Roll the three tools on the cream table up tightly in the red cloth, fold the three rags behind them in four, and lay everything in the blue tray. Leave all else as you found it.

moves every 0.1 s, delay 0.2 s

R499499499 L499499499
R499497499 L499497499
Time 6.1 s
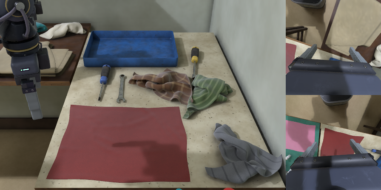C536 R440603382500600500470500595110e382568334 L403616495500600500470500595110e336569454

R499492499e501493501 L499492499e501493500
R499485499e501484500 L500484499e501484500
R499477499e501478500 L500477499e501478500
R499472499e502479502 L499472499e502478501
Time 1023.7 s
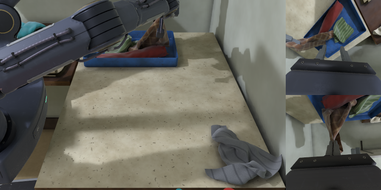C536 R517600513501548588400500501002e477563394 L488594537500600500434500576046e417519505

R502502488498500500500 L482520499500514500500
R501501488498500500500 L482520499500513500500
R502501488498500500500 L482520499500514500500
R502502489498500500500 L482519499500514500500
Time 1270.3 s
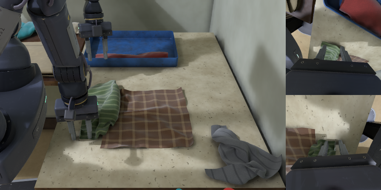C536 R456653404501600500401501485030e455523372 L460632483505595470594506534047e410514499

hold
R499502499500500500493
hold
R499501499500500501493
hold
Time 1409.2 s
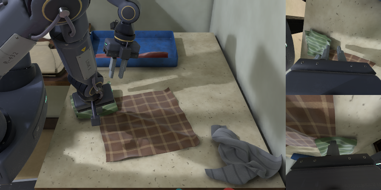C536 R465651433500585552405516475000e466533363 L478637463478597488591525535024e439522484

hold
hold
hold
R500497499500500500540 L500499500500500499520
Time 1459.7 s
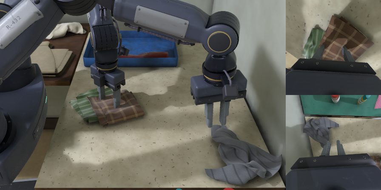C536 R544618380510599500401510488021e464544401 L473651443499600500578500438060e454552507

L499501503500486500500
L499500502500486499500
L499501502500485499500
L499501502500486500500
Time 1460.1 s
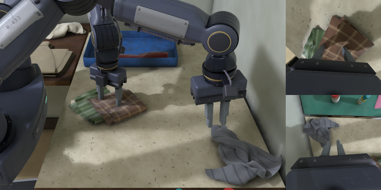C536 R544618380510599500401510488021e464544401 L473651444499600500589501454060e453550507

L499501502500487500500
L499501502500489499500
L499501501500492499500
L499500500500495500500
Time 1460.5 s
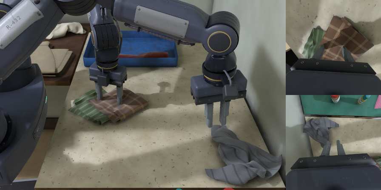C536 R544618380510599500401510488021e464544401 L473651445499600500596501471060e452549507

hold
L500501500
hold
hold
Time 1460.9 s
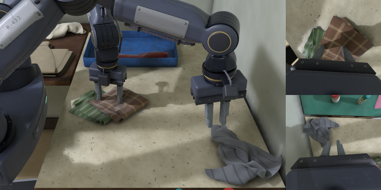C536 R544618380510599500401510488021e464544401 L473651446499600500597501475060e452548507

hold
L499500500500499499500
L499501500500498499500
L499501500500496499500
L499501501500493500500
L498501502500489500500
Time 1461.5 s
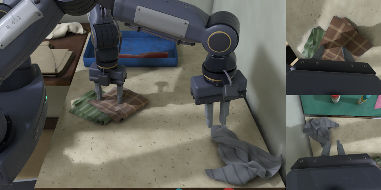C536 R544618380510599500401510488021e464544401 L473651446499600499598501478060e452548507

L498501502500486499500
L498501502500485499500
L498501502500484500500
L498501503500484500500
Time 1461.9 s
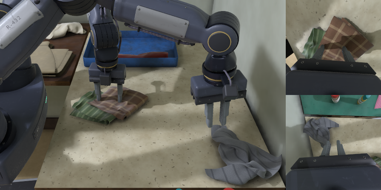C536 R544618380510599500401510488021e464544401 L472651447500600499600500495060e451547507

L498500503500484499500
L498501503500484499500
L498501502500484500500
L499501502500484500500
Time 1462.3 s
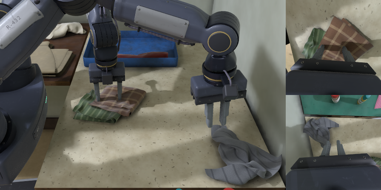C536 R544618380510599500401510488021e464544401 L472651448500600499599500517060e450545506

L499501502500485499500
L498501502500484499500
L498501503500484500500
L498501503500484500500
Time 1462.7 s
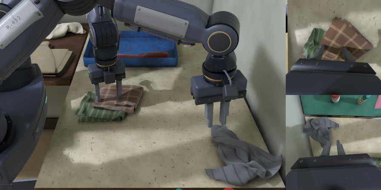C536 R544618380510599500401510488021e464544401 L472651449500600498593501538060e449543506

L498501503500485499500
L498501502501484499500
L498501503501484500500
L499501502500484500500
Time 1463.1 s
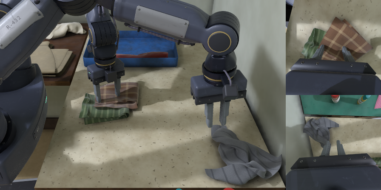C536 R544618380510599500401510488021e464544401 L471651450500600498582501557060e448541505

L498501503500484500500
L498501503500484500500
L498500503501484500500
L498501503501484499500
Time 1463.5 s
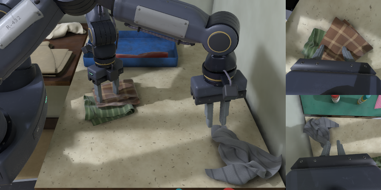C536 R544618380510599500401510488021e464544401 L471651451500600498568501574060e447539504

L498501502500484499500
L498501502500484500500
L498501503501485500500
L499501503501485500500
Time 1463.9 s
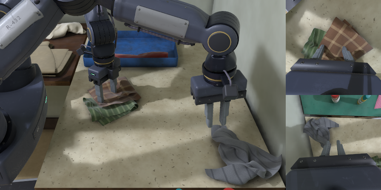C536 R544618380510599500401510488021e464544401 L470651452501600498550501587060e446537503

L498501503500484500500
L499501503500484500500
L498501503501484500500
L498501503501484500500
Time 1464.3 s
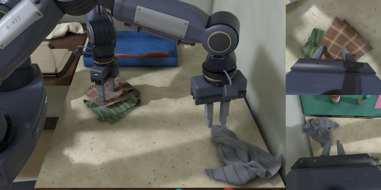C536 R544618380510599500401510488021e464544401 L470651453501600498530502595060e445536502

L498501503500484500500
L498501503500484500500
L498500503501485500500
L498501503501485500500
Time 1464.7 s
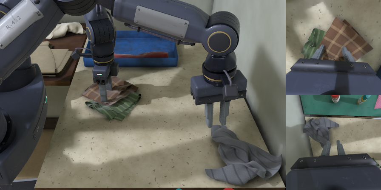C536 R544618380510599500401510488021e464544401 L469651454501600498508502600060e444534501

L498501503501484500500
L498501503500484500500
L498501503500484500500
L498501503500484500500
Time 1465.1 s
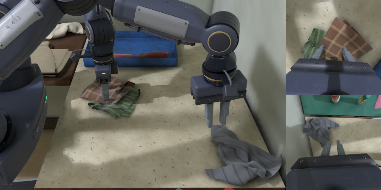C536 R544618380510599500401510488021e464544401 L469651455502600498484502599060e443532500

L498501503501484500500
L497501503501485500500
L498501502500486500500
L498501502500488500500
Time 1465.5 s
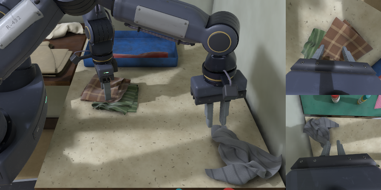C536 R544618380510599500401510488021e464544401 L469651456502600499466502594060e442531498

L498501502501492500500
L498501501501495500500
L499501501
hold
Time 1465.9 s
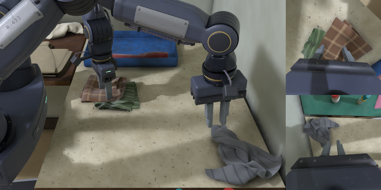C536 R544618380510599500401510488021e464544401 L468651457503600499455502589060e442530497

hold
L499495501501499501500
L499489501
L499486501501500502500
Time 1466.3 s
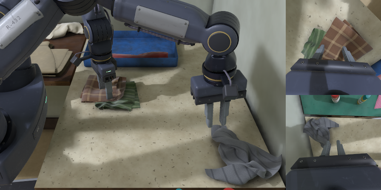C536 R544618380510599500401510488021e464544401 L468651457502600499454502589060e441529497

L499485500
L499485501
L499486501500500501500
L499491500
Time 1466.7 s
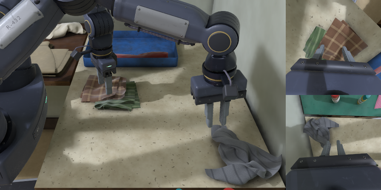C536 R544618380510599500401510488021e464544401 L468645457500600500454500589060e437527498

hold
hold
hold
L499499501500501500493
L500498504500502500500
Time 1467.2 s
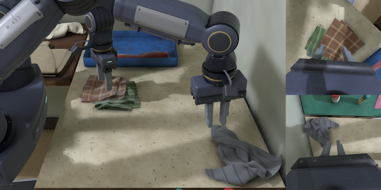C536 R544618380510599500401510488021e464544401 L468643457499600500454500589060e436526499

L501496508500505500500
L501495511501507500504
L501493515501509500500
L502492517500511499500
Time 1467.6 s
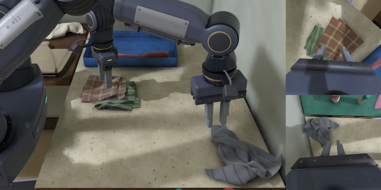C536 R544618380510599500401510488021e464544401 L469641460499600500459499591053e434525501

L502493517499512499500
L502496517500511500500
L503499517500512500503
L504501516499513500500
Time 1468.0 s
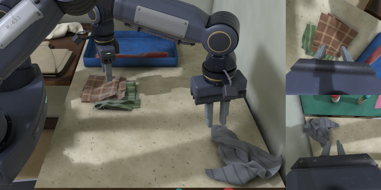C536 R544618380510599500401510488021e464544401 L470639468500600500474500597054e429525505

L504504516498514500495
L503506516498513500500e498509515
L503506515499512499500e498509514
L503504513499511499505
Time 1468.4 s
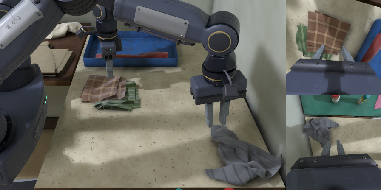C536 R544618380510599500401510488021e464544401 L472640474500600498493502600057e427527510

L502503509499508500500
L500502505499505500500
L500501502
hold
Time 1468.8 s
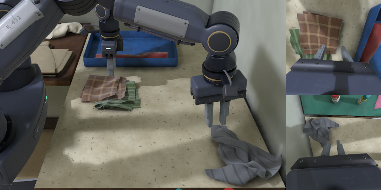C536 R544618380510599500401510488021e464544401 L473642479500600496505504600052e426529513

hold
hold
L500503499500501500494
L501508498
L501511497
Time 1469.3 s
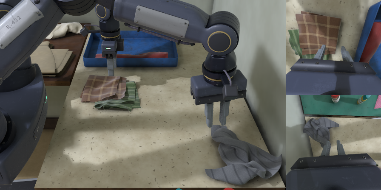C536 R544618380510599500401510488021e464544401 L473643479500600496506504600052e427530514

L502511497499501500504
L502510498
L501510498
L501510497500501499500
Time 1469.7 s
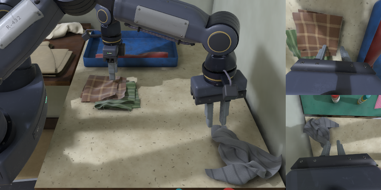C536 R544618380510599500401510488021e464544401 L474648478500600495507505600046e431533514

L501510497
L501506498499501500500
L500502499
hold
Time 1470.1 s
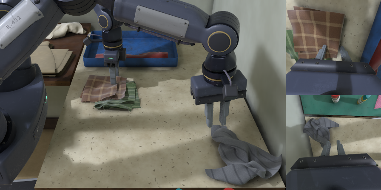C536 R544618380510599500401510488021e464544401 L475651477500600495508505599046e434535514

hold
L499500500
L499501500
L499502499
L499502499
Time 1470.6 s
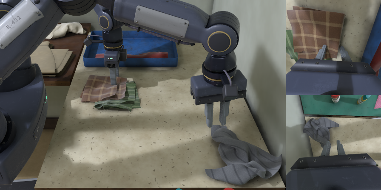C536 R544618380510599500401510488021e464544401 L475652477500600494509506599046e434536515

L499502499
hold
hold
hold
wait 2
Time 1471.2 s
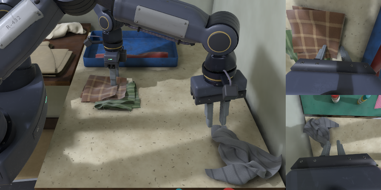C536 R544618380510599500401510488021e464544401 L475652477500600494509506599046e434536515

L499502500501500500493
hold
L499501499
L499501499501500500504
L499501500501500500493
hold
L499502500
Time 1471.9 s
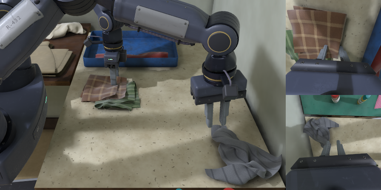C536 R544618380510599500401510488021e464544401 L475652477500600494509506599039e434536514

L499502500501500500504
L499501500501500500496
hold
L499502501
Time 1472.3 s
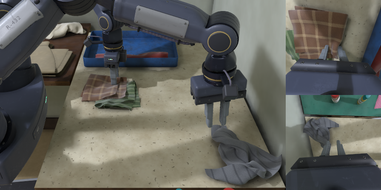C536 R544618380510599500401510488021e464544401 L475652477500600494509506599033e434536514

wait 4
L499501500
hold
hold
L499501500500500500493
L499502500
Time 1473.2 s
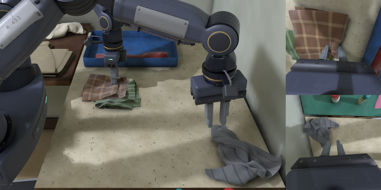C536 R544618380510599500401510488021e464544401 L475652477500600494509506599030e434536514

hold
L499501501501500500504
hold
L499502500501500500493
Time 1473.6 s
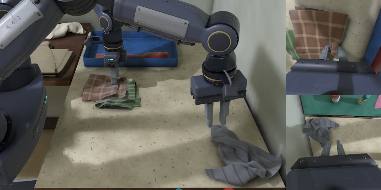C536 R544618380510599500401510488021e464544401 L475652477500600494509506599023e434536515

L499502500
hold
L499501500501500500493
L499501500501500500493
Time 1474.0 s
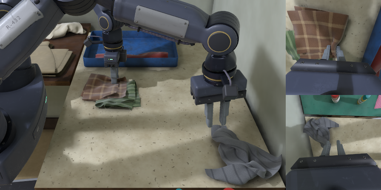C536 R544618380510599500401510488021e464544401 L475652477500600494509506599017e434536514

L499502499
L499502499500500500495
hold
hold
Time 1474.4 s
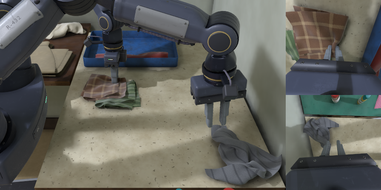C536 R544618380510599500401510488021e464544401 L475652477500600495509505599012e434536514

hold
L499501499500500500496
hold
hold
L499502499
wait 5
L498501500
L498500500499499500500
L499498501497499500500
L499496503495499500500
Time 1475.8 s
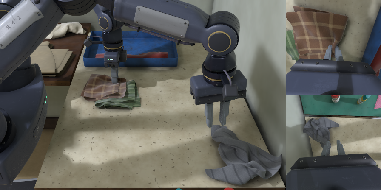C536 R544618380510599500401510488021e464544401 L475652477500600494509506599011e434536515

L499494504494500500500
L499492505494500500500
L499492505494499500500
L499492505493499500500
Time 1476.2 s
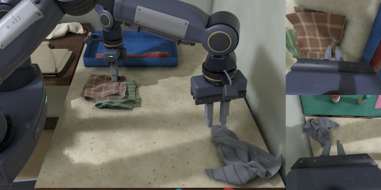C536 R544618380510599500401510488021e464544401 L475651479500599487508513599011e429536519

L498493505493499501500
L498492506493499501500
L499492505494499500500
L499492506494499500500
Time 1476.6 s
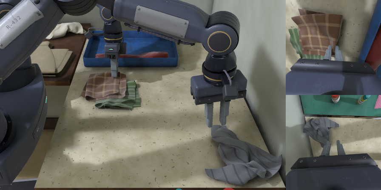C536 R544618380510599500401510488021e464544401 L474648481500598478507522597011e424537523

L499493506494500500500
L499493507494500500500
L499493507494499500500
L499493507494499500500
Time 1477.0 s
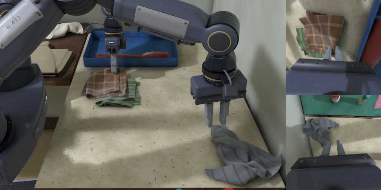C536 R544618380510599500401510488021e464544401 L474645484500595469506530595011e419539527

L499493506494499501500
L498492507494499501500
L499492507494499500500
L499492507495500500500
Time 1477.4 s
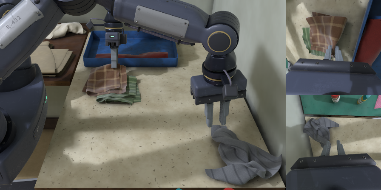C536 R544618380510599500401510488021e464544401 L474642487499592461504539592011e415541530

L499493506495500500500
L499493506495499500500
L499493507495499500500
L499493507496499501500
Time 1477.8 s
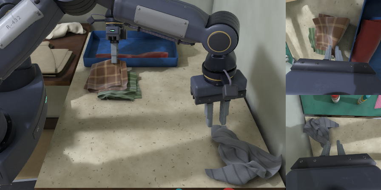C536 R544618380510599500401510488021e464544401 L474639490499589454504546589011e411542532

L498494507496499501500
L498494507496500500500
L499494507497500500500
L499494507497499500500
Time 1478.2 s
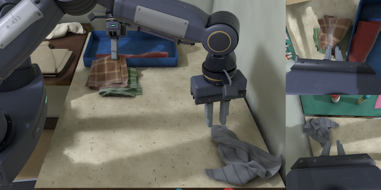C536 R544618380510599500401510488021e464544401 L474637494499586449502551586011e409544534

L499494507497499501500
L499494508496499500500
L499494508497500500500
L498495507497500500500
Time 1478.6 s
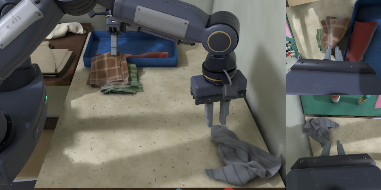C536 R544618380510599500401510488021e464544401 L474634497500583444501556583011e407545535

L499495506497499501500
L499495505497499501500
L499496504498500500500
L499497502
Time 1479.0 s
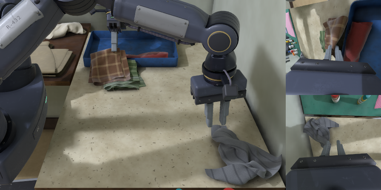C536 R544618380510599500401510488021e464544401 L474633500499581441500559581011e406546536

hold
hold
hold
L499499500
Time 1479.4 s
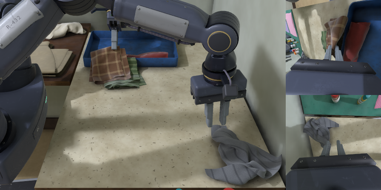C536 R544618380510599500401510488021e464544401 L474632501499580440500560580011e405546536

L499499501
L499498504e499505503
L499497506
L499497509
L499497509
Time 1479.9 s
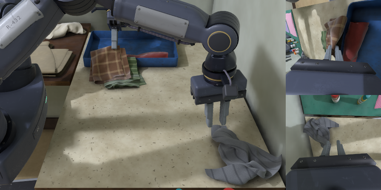C536 R544618380510599500401510488021e464544401 L474632503499580440500560580011e405547537

L499497509
L499496510
L499496510
L499497510
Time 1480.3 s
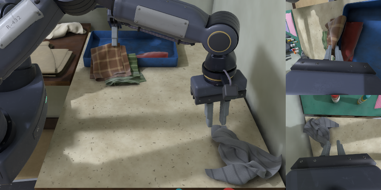C536 R544618380510599500401510488021e464544401 L473630507499580440500560580011e404547537

L499498510
L499498510
L499498510
L498499510
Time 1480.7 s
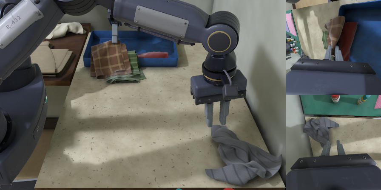C536 R544618380510599500401510488021e464544401 L474630512499580440500560580011e404548538

L499500511
L499500511
L499500512
L499500511
